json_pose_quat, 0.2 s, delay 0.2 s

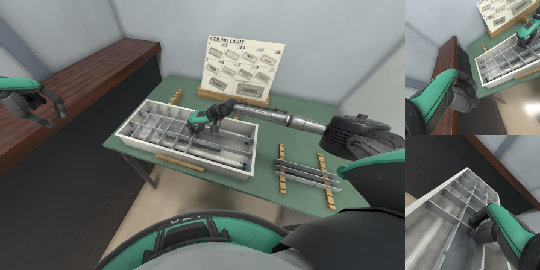R 491 -66 87, 6 12 -99, 50 86 14, 0, tips 15 39 124, 24 52 125, 6 52 125, -10 43 56, -22 42 51. L 408 309 340, 0 0 -100, -94 35 0, 18, tips 15 -30 124, 24 -63 125, 6 -64 125, -10 -40 66, -21 -40 59. Base. Head -12 51. Camera 86 -16 594, 60 -13 -79, -20 -98 1
{"right": {"position": [0.491, -0.066, 0.087], "rotation": [0.015, 0.259, 0.964, 0.066], "gripper": 0.000, "thumb": [0.015, 0.039, 0.124], "index": [0.024, 0.052, 0.125], "middle": [0.006, 0.052, 0.125], "ring": [-0.010, 0.043, 0.056], "little": [-0.022, 0.042, 0.051]}, "left": {"position": [0.408, 0.309, 0.340], "rotation": [0.001, -0.570, 0.821, 0.001], "gripper": 0.018, "thumb": [0.015, -0.030, 0.124], "index": [0.024, -0.063, 0.125], "middle": [0.006, -0.064, 0.125], "ring": [-0.010, -0.040, 0.066], "little": [-0.021, -0.040, 0.059]}, "base": [0.000, 0.000, 0.000], "head": [-0.206, 0.890]}

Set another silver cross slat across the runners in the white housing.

{"right": {"position": [0.491, -0.066, 0.085], "rotation": [0.014, 0.258, 0.964, 0.066], "gripper": 0.005, "thumb": [0.015, 0.035, 0.124], "index": [0.023, 0.058, 0.125], "middle": [0.005, 0.058, 0.125], "little": [-0.021, 0.042, 0.051]}, "left": {"position": [0.408, 0.309, 0.341], "thumb": [0.015, -0.030, 0.125]}}
